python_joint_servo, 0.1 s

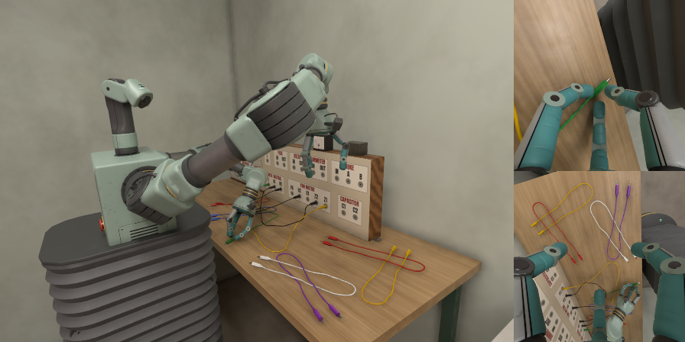R joints 138 51 -112 95 164 -131 -50, 447 -338 1151, 5 -5 -100, -74 67 -7, 95, tips 0 -56 146, 48 28 147, -47 28 147. L joints 88 21 -105 97 -80 91 -126, 343 24 847, -61 -17 -78, -75 -20 63, 19, tips 0 17 147, 15 -9 147, -15 -9 147. Torso joints 302. Base. Camera -70 -883 1330, 49 84 -24, 85 -52 -6
right.servo_j([2.414, 0.892, -1.957, 1.657, 2.860, -2.281, -0.866])
right.gripper.move(0.095)
right.move_thumb(0.000, -0.056, 0.146)
right.move_index(0.048, 0.028, 0.147)
right.move_middle(-0.047, 0.028, 0.147)
left.servo_j([1.544, 0.358, -1.835, 1.689, -1.405, 1.596, -2.191])
left.gripper.move(0.019)
left.move_thumb(0.000, 0.017, 0.147)
left.move_index(0.015, -0.009, 0.147)
left.move_middle(-0.015, -0.009, 0.147)
torso.move(0.302)
base.move(0.000, 0.000, 0.000)

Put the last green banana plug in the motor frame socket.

right.servo_j([2.414, 0.893, -1.956, 1.656, 2.860, -2.282, -0.867])
right.move_thumb(0.000, -0.056, 0.147)
right.move_middle(-0.048, 0.028, 0.147)
left.servo_j([1.514, 0.351, -1.849, 1.672, -1.420, 1.577, -2.194])
left.gripper.move(0.018)
